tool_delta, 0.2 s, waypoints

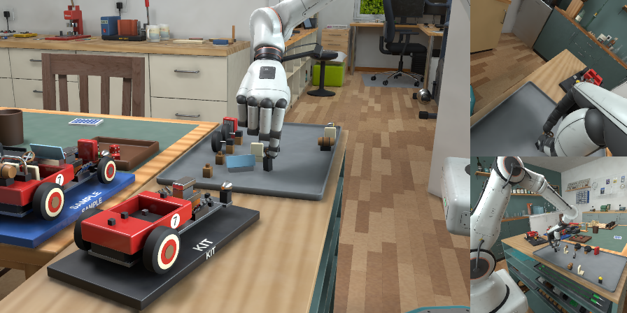R 88 326 1106, 0 100 0, -13 0 -99, 0, tips 23 54 175, 23 82 176, 9 62 100, -14 57 89, -30 56 80. Base. Camera 1137, 0 30 95, 100 -1 0

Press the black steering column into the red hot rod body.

R500500491t499502500i500496500m500500496r499500496l501500497 B500500500
